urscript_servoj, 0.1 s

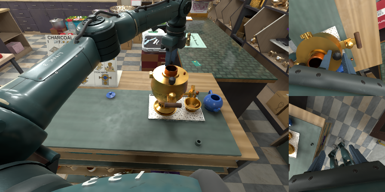R joints 135 70 -112 124 113 -98 88, 335 -288 311, -1 0 -100, -57 -82 0, 72. L joints 96 9 -88 37 90 -96 104, 630 135 247, 1 2 -100, 97 -26 0, 32. Torso joints 482. Base. Head 23 44. Camera 105 32 544, 66 28 -70, 39 -92 0
servoj([2.3476, 1.2190, -1.9629, 2.1671, 1.9789, -1.7165, 1.5287]) # right
rq_move(89) # right
servoj([1.6764, 0.1535, -1.5387, 0.6515, 1.5768, -1.6836, 1.8104]) # left
rq_move(180) # left
set_torso([0.482])
set_base([0.000, 0.000, 0.0000])
set_head([0.4057, 0.7687])

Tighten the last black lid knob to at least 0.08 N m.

servoj([1.6764, 0.1527, -1.5388, 0.6506, 1.5766, -1.6837, 1.8111]) # left
rq_move(187) # left
set_base([0.000, 0.000, 0.0001])
